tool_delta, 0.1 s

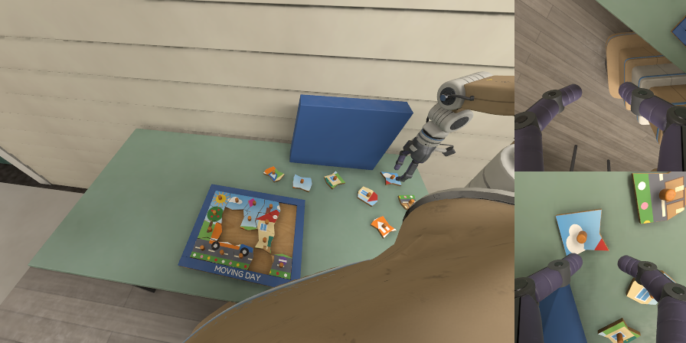R 496 557 437, -2 100 -1, -30 -2 -95, 34, tips 0 -26 146, 0 25 147. L -403 301 30, 1 100 0, 87 -1 48, 35, tips 0 26 146, 0 -26 146. Base. Head -31 52. Camera 628, 0 78 62, 100 0 0

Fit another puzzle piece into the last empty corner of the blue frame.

R514475500501501500501t500500500i500500500 L500500500500500500501t500501500i500500500
